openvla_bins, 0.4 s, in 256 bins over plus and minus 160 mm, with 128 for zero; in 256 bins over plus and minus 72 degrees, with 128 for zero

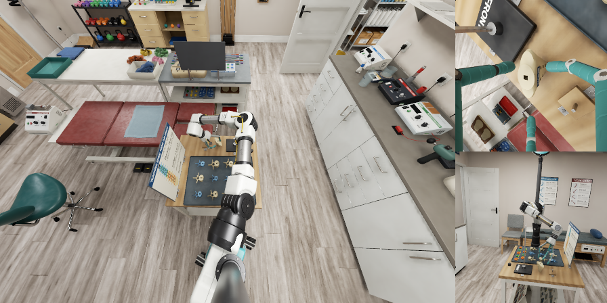R -91 -76 1205, 41 20 89, -90 25 36, 84, tips 0 -33 199, 27 16 200, -70 41 200. Base. Head -68 59. Camera 1904, 0 -51 -86

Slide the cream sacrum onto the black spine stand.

139 133 152 128 128 128 122 128 128 128 128 128 128 128 128 128 128 128 128 128 128
